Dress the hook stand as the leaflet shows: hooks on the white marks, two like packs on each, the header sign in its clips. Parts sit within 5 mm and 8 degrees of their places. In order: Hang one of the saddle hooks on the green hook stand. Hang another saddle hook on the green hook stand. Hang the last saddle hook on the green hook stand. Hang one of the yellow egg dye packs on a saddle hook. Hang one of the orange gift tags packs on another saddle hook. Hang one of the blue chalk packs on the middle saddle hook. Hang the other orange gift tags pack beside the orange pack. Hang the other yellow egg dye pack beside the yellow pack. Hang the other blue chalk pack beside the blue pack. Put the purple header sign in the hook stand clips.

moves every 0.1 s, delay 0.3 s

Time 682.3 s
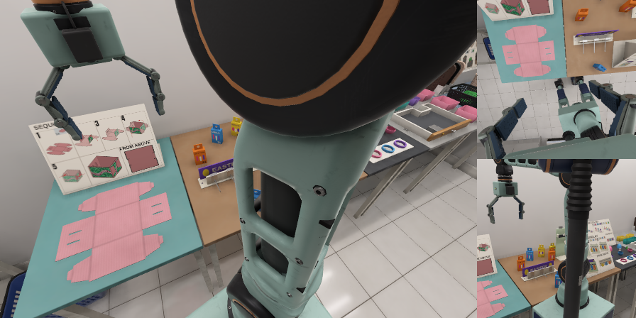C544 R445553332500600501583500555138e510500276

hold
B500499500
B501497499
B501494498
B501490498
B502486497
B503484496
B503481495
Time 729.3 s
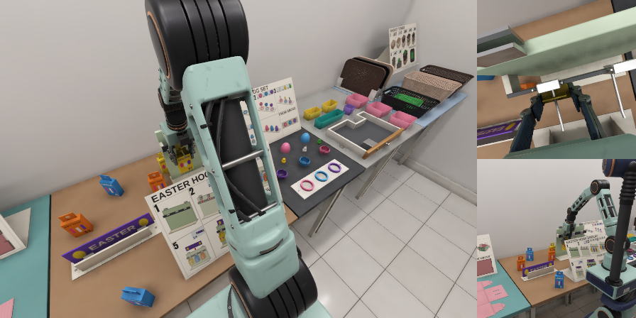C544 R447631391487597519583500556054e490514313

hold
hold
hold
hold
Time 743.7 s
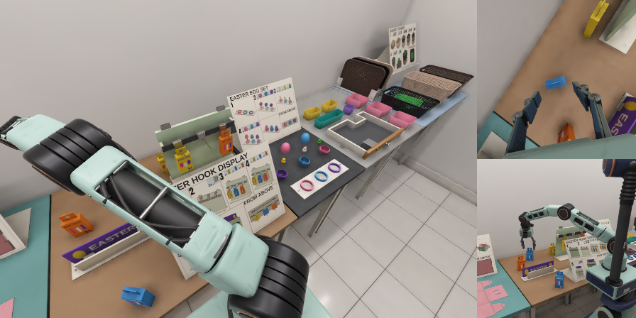C544 R369640371504595532599500485078e439552306

R500509503
R500502501
hold
hold
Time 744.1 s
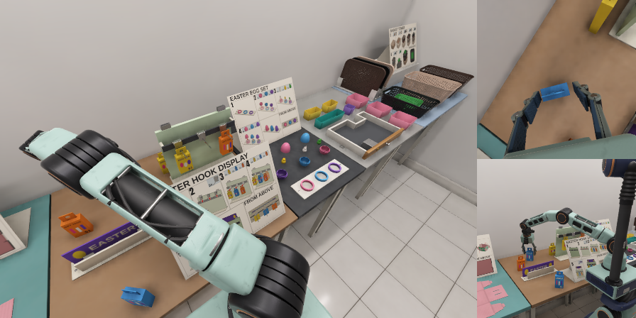C544 R370653376505595532599500485078e438559309

R500500500500500500471
hold
hold
hold
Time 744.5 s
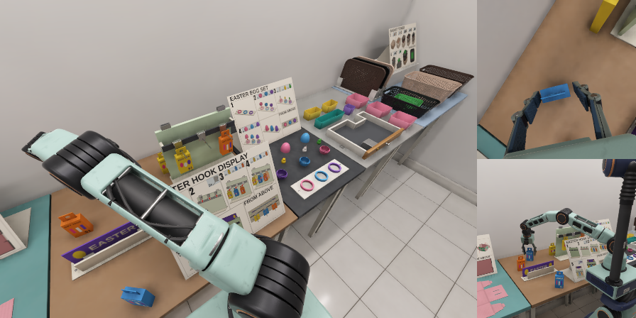C544 R370653376504595532599501485078e437560309

hold
hold
R500500500500500500494
hold
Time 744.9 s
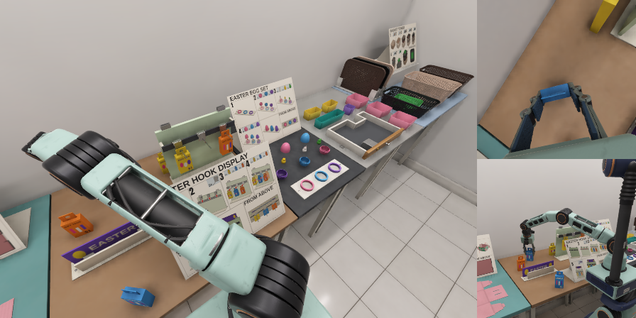C544 R370653376504595532599501485055e437560309

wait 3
R500488500500499500500
R502475500500498500500
R508461498500496500500
R515455497500495500500
R522452497500494500500
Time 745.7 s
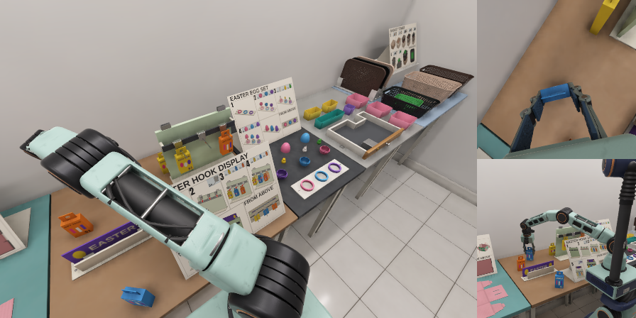C544 R370650376504595532599501486055e438558309

R527455497500493499500
R531458497500493499500
R533460497500494499500
R536462498499494499500
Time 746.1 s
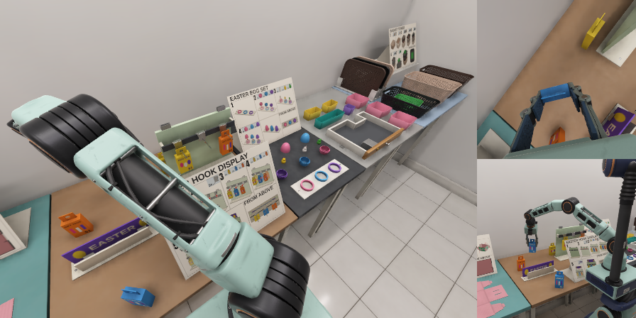C544 R378631375500594533600502494055e446542306

R537464500499493499500
R539465501500493499500
R540467501500494499500
R542469502499494499500
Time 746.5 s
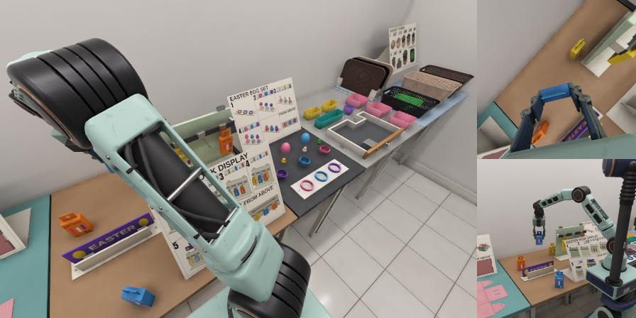C544 R393613374497594533600501505055e460524302

R543472504499494499500
R545475504500494499500
R547477504500493499500
R548482505500493499500
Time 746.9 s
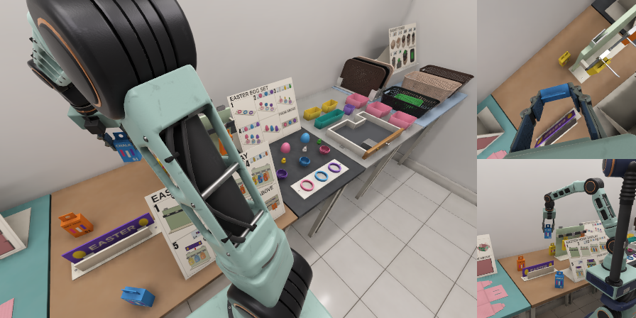C544 R411599375494595532599501515055e477512297

R549487507499494499500
R551493507499494499500
R551499506500494499500
R551507505500494499500
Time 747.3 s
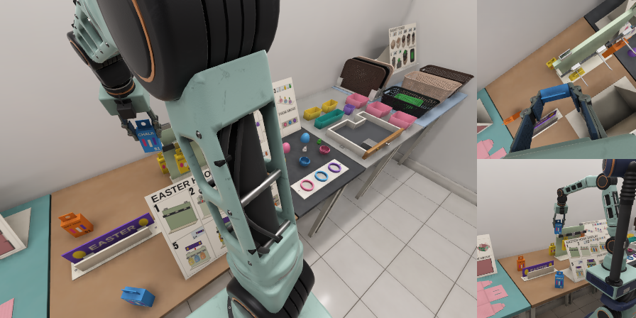C544 R432590376491594532597500525055e493505291

R548514504500494500500
R546522504500493500500
R543528502500493499500
R539534501500494499500
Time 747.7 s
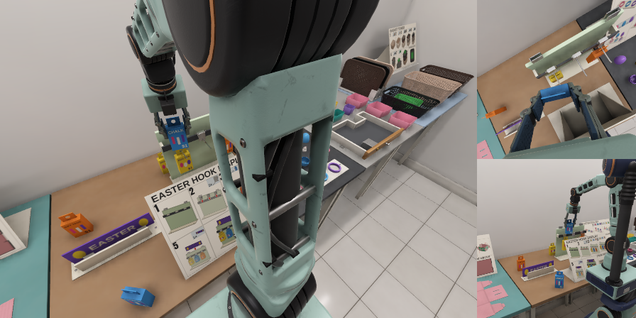C544 R454591379489595530594500535055e504502286

R534538500500494499500
R529542501500494499500
R524544503500494499500
R514544510500493500500
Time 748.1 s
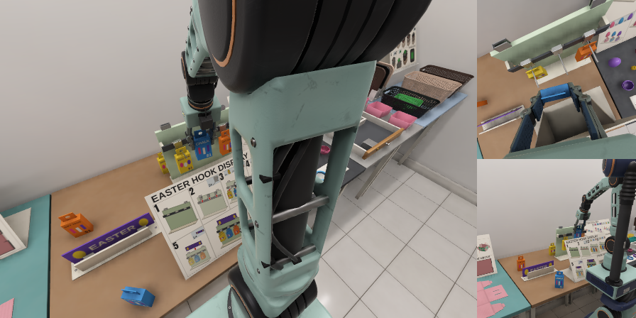C544 R473605380486595529590500544055e508501284

R504539516500494500500
R498524517500496499500
R494509512500497500500
R494501507
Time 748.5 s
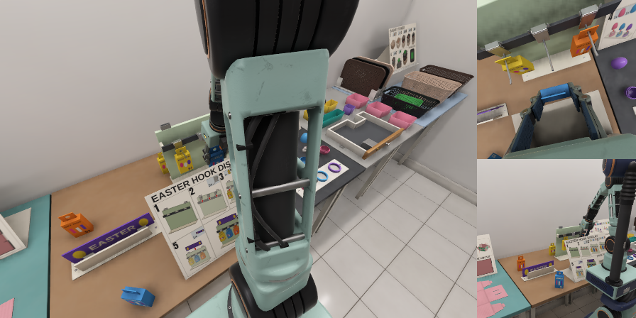C544 R481624383483595527585500553055e505503294

R497500504
R498499503501500500500
hold
hold
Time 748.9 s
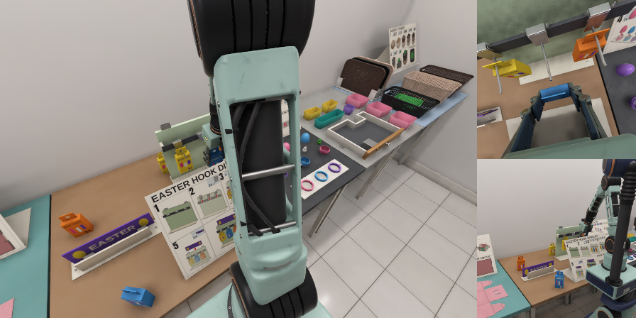C544 R479629387482595526583500556055e502506303

R500500500
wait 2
R495501507
R490502514500500501500
R487504518
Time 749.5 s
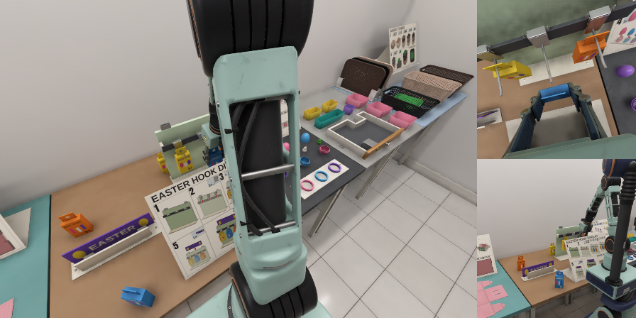C544 R479629388482595527583500556055e502506303

R486503520501500501500
R485502522
R485502523
R487503519
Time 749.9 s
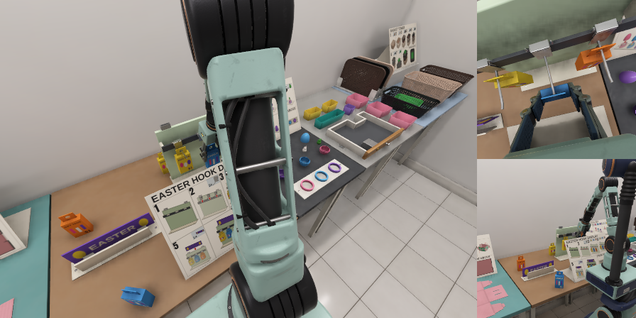C544 R474630394482595526583500556055e500508307

R491503514
R496502507
R499500502
hold
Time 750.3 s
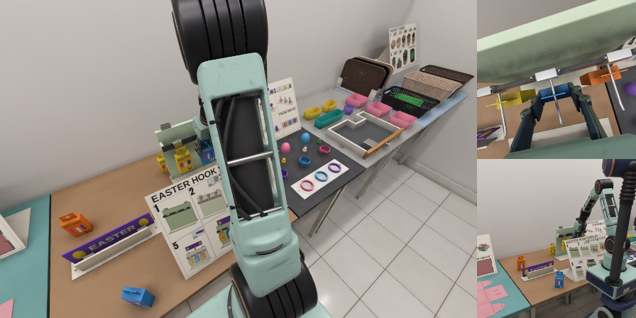C544 R468631403482595527583500556055e496513314

hold
R500500500500500500523
hold
hold
